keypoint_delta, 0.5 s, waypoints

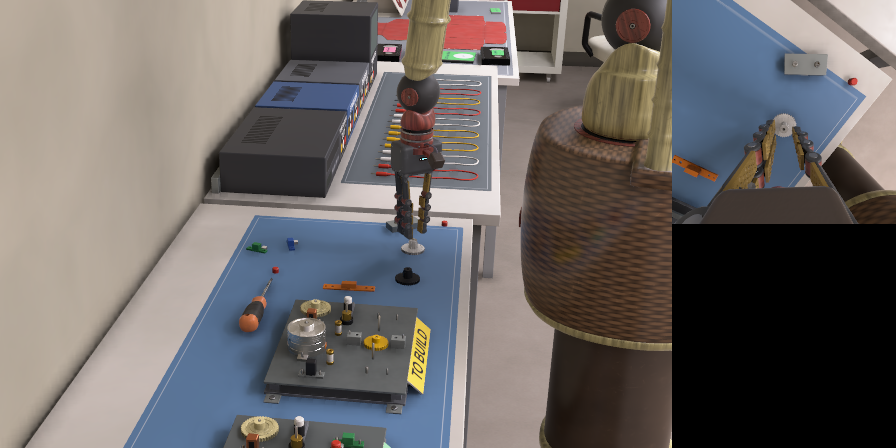R 158 790 1779, 0 100 0, 89 0 45, 27. Base. Camera 847, 0 41 91, 100 0 0

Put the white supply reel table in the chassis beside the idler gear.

R499527499 B500500500
